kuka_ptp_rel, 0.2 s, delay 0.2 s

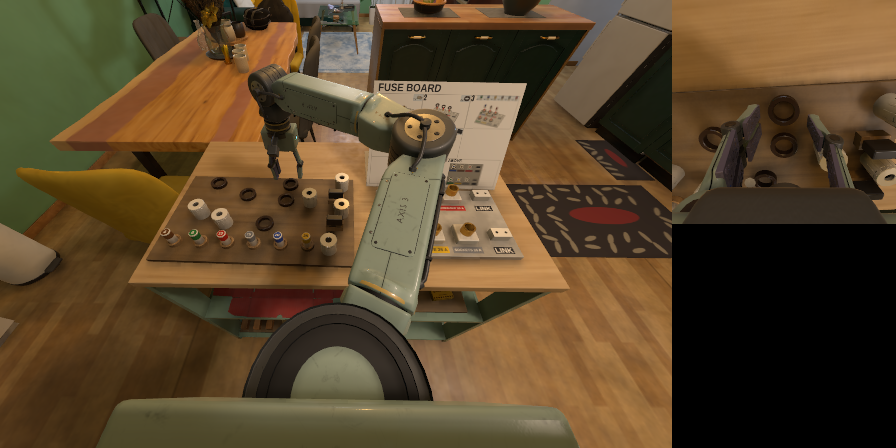R joints 27 102 -91 86 -78 90 -117, 775 156 70, 0 0 -100, -8 -100 0, 60. Torso joints 596. Base. Head 1 53. Camera 230 1 537, 60 1 -80, 1 -100 0

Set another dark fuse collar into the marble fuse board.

PTP_REL {A1 0.04, A2 -0.59, A3 -0.55, A4 0.17, A5 -0.56, A6 -0.61, A7 0.07}
